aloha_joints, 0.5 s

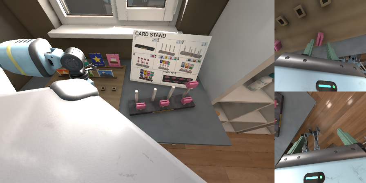R joints 142 62 -79 126 -64 107 -111, 375 -270 287, 1 1 -100, -1 -100 -1, 110. L joints 102 104 -85 141 90 -87 39, 240 420 66, -20 -1 -98, 4 -100 0, 40. Torso joints 350. Base. Head 38 54. Camera 191 45 481, 46 36 -81, 61 -79 0
[1.778, 1.810, -1.489, 2.453, 1.564, -1.514, 0.682, 0.36, 2.472, 1.080, -1.376, 2.191, -1.123, 1.864, -1.934, 1.00, 0.350, 0.000, 0.000, 0.000, 0.662, 0.941]

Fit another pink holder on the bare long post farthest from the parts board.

[1.797, 1.804, -1.587, 2.443, 1.499, -1.475, 0.691, 0.36, 2.471, 1.080, -1.376, 2.191, -1.124, 1.863, -1.934, 1.00, 0.350, 0.000, 0.000, 0.000, 0.662, 0.941]
